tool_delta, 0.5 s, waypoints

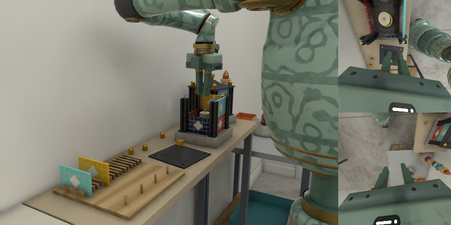R 499 7 1184, -1 100 1, -94 -1 33, 34. L 109 187 998, 1 100 1, 71 0 -71, 18. Base. Camera 379, 0 25 97, 100 0 0

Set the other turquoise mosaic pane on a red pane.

R500500500500500500500 L307500534499500563500 B500500500
